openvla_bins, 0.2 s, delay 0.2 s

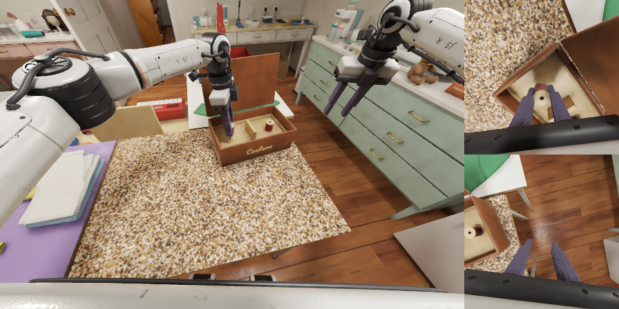R 361 -152 538, 3 54 84, 98 14 -12, 46. L -7 -93 573, 14 65 74, 18 -76 63, 31. Base. Head 1 50. Camera 475, 0 -64 -77

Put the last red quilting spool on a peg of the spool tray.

128 128 128 128 128 128 92 128 134 136 128 128 128 0 128 128 128 128 128
